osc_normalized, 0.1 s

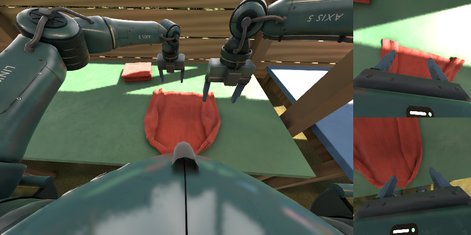R 410 -125 163, -4 0 -100, -1 -100 0, 86. L 614 51 94, 17 -1 -99, -1 -100 1, 84. Base. Head 3 52. Camera 105 4 434, 62 3 -78, 5 -100 0

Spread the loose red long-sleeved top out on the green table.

[0.118, -0.030, -0.005, -0.005, -0.024, 0.000, -0.49, 0.004, 0.046, 0.017, -0.002, 0.006, 0.001, -0.53, 0.000, 0.000, 0.000, 0.000, 0.000]
